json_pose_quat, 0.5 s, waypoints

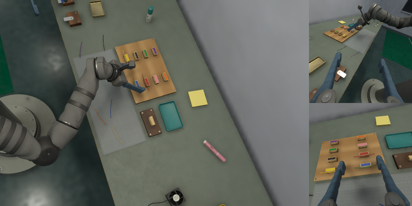R 687 -255 863, 68 -4 -73, -6 -100 0, 104. L 459 143 956, 24 -87 -44, -95 -29 7, 124. Camera 377 -705 1973, 28 26 -92, 90 -41 15
{"right": {"position": [0.687, -0.255, 0.863], "rotation": [0.010, 0.930, -0.030, 0.366], "gripper": 0.104}, "left": {"position": [0.459, 0.143, 0.956], "rotation": [0.338, 0.693, -0.489, 0.408], "gripper": 0.124}}

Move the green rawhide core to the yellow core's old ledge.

{"right": {"position": [0.685, -0.270, 0.854], "rotation": [0.011, 0.930, -0.030, 0.365]}, "left": {"position": [0.459, 0.143, 0.955]}}
